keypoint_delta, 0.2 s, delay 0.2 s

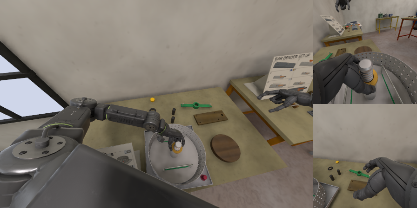R 493 368 293, -64 77 -2, -2 0 100, 63, tips 13 2 104, 20 77 106, 5 77 105, -8 34 56, -18 33 50. L 105 549 158, 17 84 -51, -94 -1 -33, 35, tips 12 -6 105, 12 -69 105, 5 -38 52, -8 -36 47, -18 -35 43. Base. Head 21 52. Camera 724, 0 78 62, 100 0 0

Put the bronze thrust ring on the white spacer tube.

R500500500500500504500500495i500500500m500500500r500500500l500500500 L498501500492499497509499503t500507500i500491500m500500502r500500501l500500501 B500500500 E499500
